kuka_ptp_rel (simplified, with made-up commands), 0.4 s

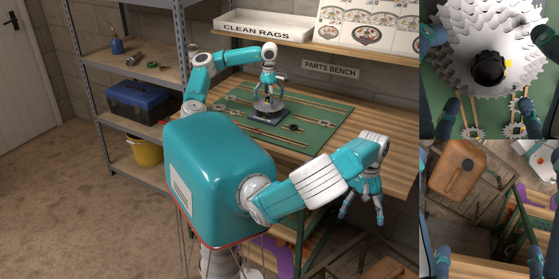R joints 21 140 -7 127 -42 73 115, 294 -384 1002, 0 0 -100, 0 100 0, 126, tips 0 -73 123, 72 0 123, 0 72 123, -72 0 123. L joints 90 80 -67 94 -76 100 -75, 477 382 974, -1 -1 -100, -36 -93 1, 95, tips 0 54 123, 54 0 123, 0 -54 123, -54 0 124. Torso joints 325. Base. Camera -417 -983 1824, 33 77 -55, 90 -44 -7

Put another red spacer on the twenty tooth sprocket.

R: PTP_REL {A1 0.12, A2 -0.01, A3 -0.11, A4 0.04, A5 -0.01, A6 0.01, A7 -0.01}
L: PTP_REL {A1 1.62, A2 -0.04, A3 0.69, A4 -0.52, A5 0.86, A6 2.06, A7 0.36}
L: GRIP(71.8)
L: SET_thumb({thumb_x 0.0, thumb_y -15.2, thumb_z 0.0})
L: SET_index({index_x -12.4, index_y 0.0, index_z 0.0})
L: SET_middle({middle_x 0.0, middle_y 11.1, middle_z 0.0})
L: SET_ring({ring_x 10.5, ring_y 0.0, ring_z -0.1})
